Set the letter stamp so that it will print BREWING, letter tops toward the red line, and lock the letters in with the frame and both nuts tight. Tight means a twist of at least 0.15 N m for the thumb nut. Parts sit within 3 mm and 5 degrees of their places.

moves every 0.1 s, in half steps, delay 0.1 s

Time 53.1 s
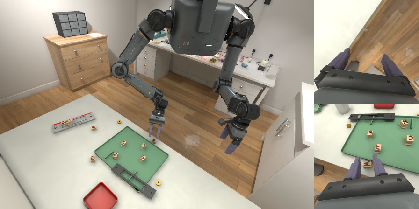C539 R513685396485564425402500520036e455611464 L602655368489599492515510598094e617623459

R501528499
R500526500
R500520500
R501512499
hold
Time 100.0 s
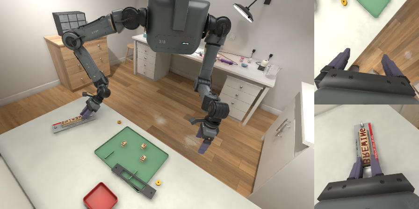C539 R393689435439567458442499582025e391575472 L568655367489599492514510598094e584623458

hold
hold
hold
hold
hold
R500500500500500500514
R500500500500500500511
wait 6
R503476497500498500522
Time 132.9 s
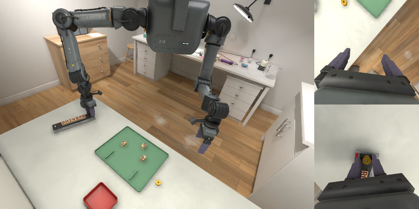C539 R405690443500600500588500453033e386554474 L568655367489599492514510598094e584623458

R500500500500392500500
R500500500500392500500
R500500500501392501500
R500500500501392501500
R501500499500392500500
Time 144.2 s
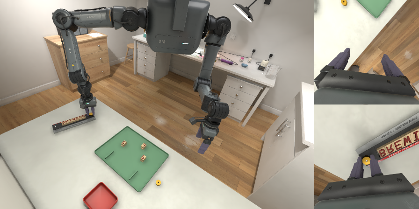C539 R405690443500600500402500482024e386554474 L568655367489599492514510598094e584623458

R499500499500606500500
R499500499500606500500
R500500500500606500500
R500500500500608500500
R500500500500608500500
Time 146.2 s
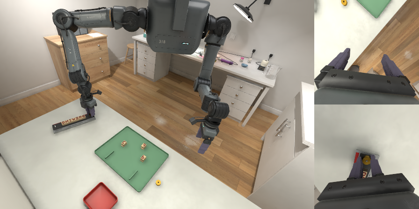C539 R405690443500600500586500449025e386554474 L568655367489599492514510598094e584623458

hold
hold
hold
R497500500500500500514
R497500500500500500511
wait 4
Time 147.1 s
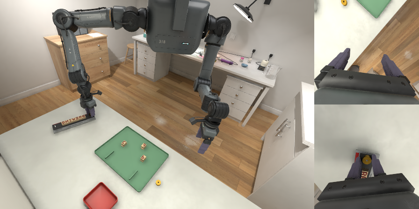C539 R404690443500600500584500446039e386554474 L568655367489599492514510598094e584623458

R503490500
R501474501
R500464500
R500466500
R500478500
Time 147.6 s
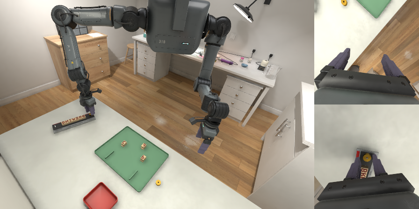C539 R405685443500600500584500446036e385549474 L568655367489599492514510598094e584623458

R500490500
hold
hold
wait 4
R500502500
hold
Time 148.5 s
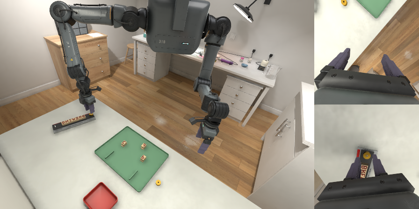C539 R405682443500600500584500446036e385546473 L568655367489599492514510598094e584623458

R500502500
hold
hold
B500500501
B500499506
B501497517
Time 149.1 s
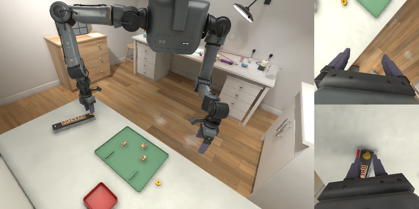C539 R405682442500600500585500447036e385546473 L569655367489599492514510599094e584623458

B501495530
B502493542
B503492552
B504491560
B504490566
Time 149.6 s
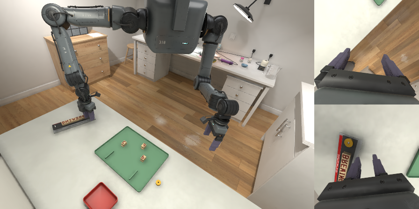C539 R411682423500600500592500460036e386546454 L584655372490599490499510600094e585623464

B504489571
B504489575
B504489576
B504489574
B504489570
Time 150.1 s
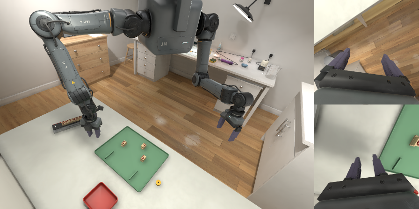C539 R430682389500600500599500487036e398546413 L610655389493599488472510595094e586623477

B504490564
B503491557
B502493548
B502494537
B502496526
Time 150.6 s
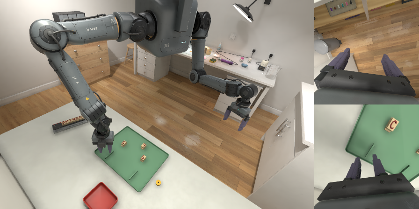C539 R451682367500600500600500509036e416546382 L627655407496599486451510587094e583623488

B501498514
hold
hold
hold
hold
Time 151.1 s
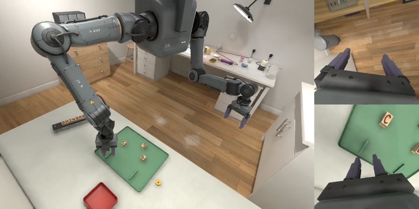C539 R455682364500600500599500513036e420546375 L629655410496599486448510585094e583623490

hold
hold
R510500495500482500500
R522500490500462500500
R532500486500448500500
R535500486500440500500
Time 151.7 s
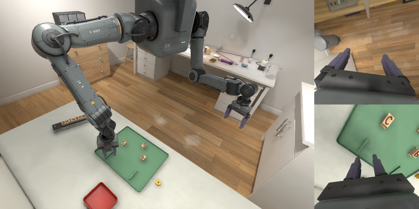C539 R457682363500600500596500527036e420548375 L629655410497599486448510585094e583623490

R536500484501436501500
R536500484501434501500
R537500483500434500500
R536502484500436500500
R536500484500436500500
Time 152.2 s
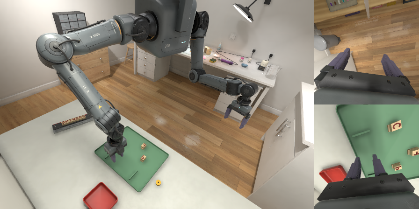C539 R467682359500600500563500577036e421556375 L629655410497599486448510585094e583623490

R538500485499436501500
R537500483499436501500
R537500483500436500500
R536500484500436500500
R536500484501436501500
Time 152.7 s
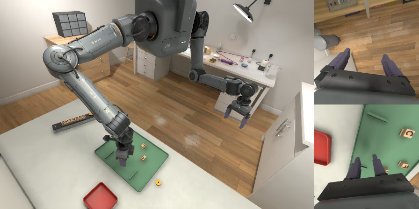C539 R478682354499600500507500600036e425565375 L629655410497599486448510585094e583623490

R536502484501436501500
R539500484500434500500
R538500485500434500500
R536500484500436500500
R536500484500436500500
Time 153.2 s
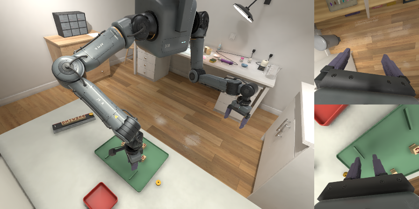C539 R488682350499600500447499585036e431573373 L629655410497599486448510585094e583623490

R536500484500436500500
R537500483500436500500
R537500483500436500500
R538500485500436500500
R536500484500436500500
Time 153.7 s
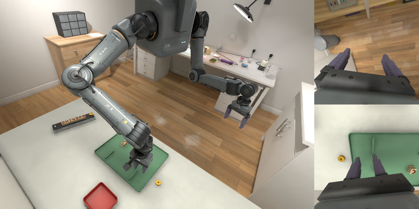C539 R498682345499600500407499538036e438579370 L629655410497599486448510585094e583623490

R536500484500434500500
R539500484500434500500
R536502484500436500500
R536502484500436500500
R536502484500436500500
